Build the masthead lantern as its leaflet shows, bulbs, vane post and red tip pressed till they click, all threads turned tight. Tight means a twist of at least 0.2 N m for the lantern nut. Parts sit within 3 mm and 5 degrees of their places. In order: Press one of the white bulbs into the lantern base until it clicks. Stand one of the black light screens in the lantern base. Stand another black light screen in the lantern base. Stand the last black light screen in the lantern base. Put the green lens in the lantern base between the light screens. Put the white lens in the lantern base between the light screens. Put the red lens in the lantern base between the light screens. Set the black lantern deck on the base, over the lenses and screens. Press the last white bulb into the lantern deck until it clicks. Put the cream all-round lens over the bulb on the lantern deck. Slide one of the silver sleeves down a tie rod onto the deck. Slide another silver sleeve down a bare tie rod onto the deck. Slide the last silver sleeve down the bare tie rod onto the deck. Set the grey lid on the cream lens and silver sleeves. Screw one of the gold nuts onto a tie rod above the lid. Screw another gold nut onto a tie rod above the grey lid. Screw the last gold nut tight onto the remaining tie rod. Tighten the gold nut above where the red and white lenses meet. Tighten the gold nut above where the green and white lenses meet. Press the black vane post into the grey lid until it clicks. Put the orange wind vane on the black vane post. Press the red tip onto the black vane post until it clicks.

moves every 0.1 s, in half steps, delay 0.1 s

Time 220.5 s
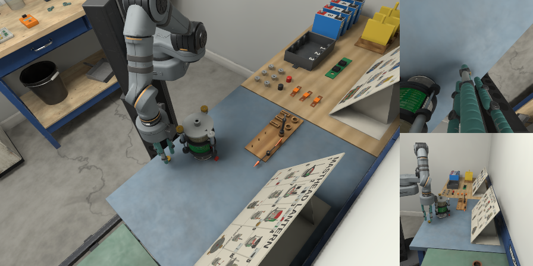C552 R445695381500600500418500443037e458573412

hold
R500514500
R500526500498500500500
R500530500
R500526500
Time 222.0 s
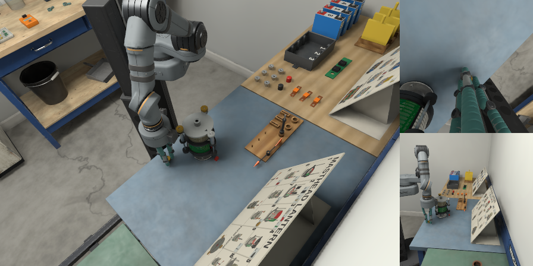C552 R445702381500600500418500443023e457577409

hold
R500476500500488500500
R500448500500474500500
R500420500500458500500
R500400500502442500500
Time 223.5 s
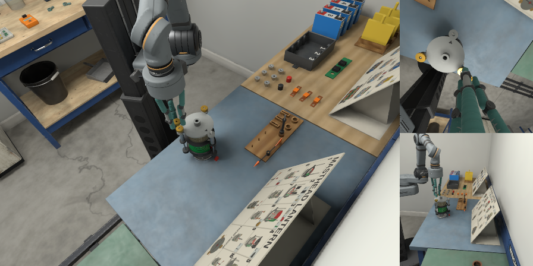C552 R467649379499600500541501409023e470558435

R604514491500434498500
R594520495498440498500e540510489
R560526498498458498500
R524530499498478498500
R504520498500490498500
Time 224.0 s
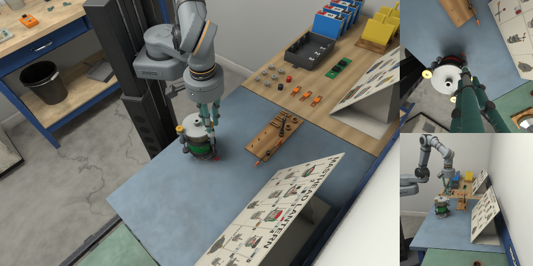C552 R489654377499600501580501440023e479560431

R498506498500498498500
hold
hold
R498508502
R496516504500500502500
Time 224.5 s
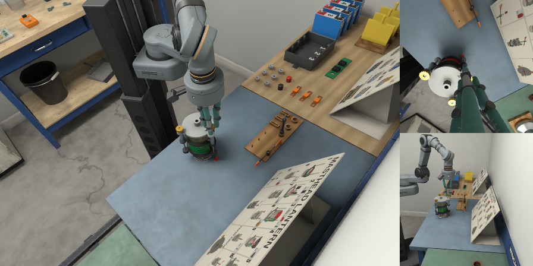C552 R489656377500600500582500442023e480560430

R498518504
R500514502
R500508500
hold
hold
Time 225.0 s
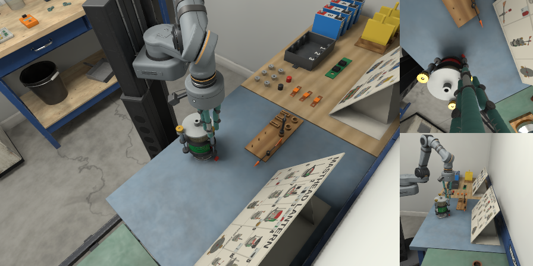C552 R489659378499600501582501442023e480561430

hold
R500506500
R500512500500508500500
R500510500498546500500
R500504500498586500500
R500502502500606500500
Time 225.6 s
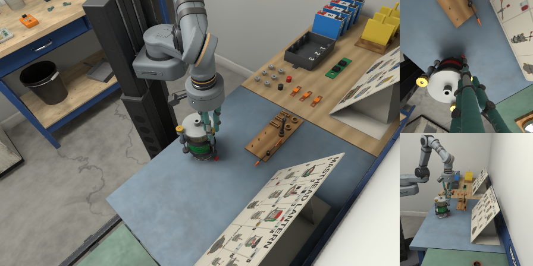C552 R489661378500600500573500431023e481561429

R500502502500610500500
R500502502500610500500
R500502502500608500500
R500502502500610500500
R500502502500610498500
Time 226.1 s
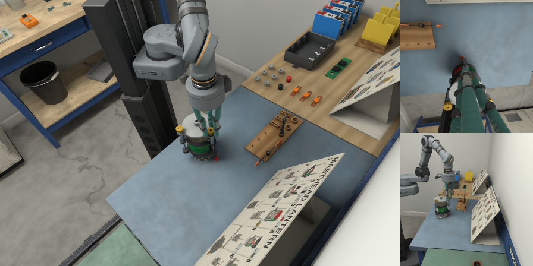C552 R489661378499600500481500402023e483562430

R500502502500608500500
R500502502500610500500
R500502502498610500500
R500502502498610500500
R500502502500610498500
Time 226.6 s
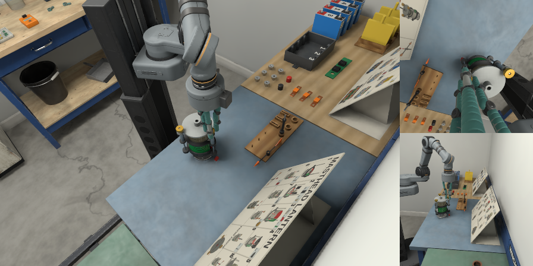C552 R489661378499600500406499465023e484564431

R500502502500610498500
R500502502500610500500
R500502502500608500500
R500502502500610500500
R500502502498610500500
